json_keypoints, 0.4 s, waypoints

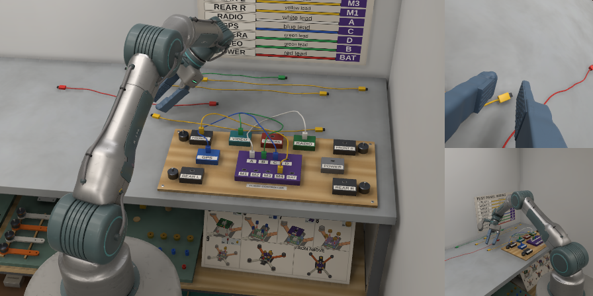R 586 -223 842, -3 73 -68, 95 22 20, 32. Base. Camera -950 -66 1964, 74 -17 -65, -24 -97 -3
{"arm": {"points": [589.0, -310.8, 923.3, 561.1, -228.6, 836.5, 610.5, -217.1, 847.0]}, "base": [0.0, 0.0, 0.000]}

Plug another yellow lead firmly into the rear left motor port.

{"arm": {"points": [558.2, -324.7, 896.9, 563.3, -220.8, 831.9, 613.5, -231.1, 839.9]}}
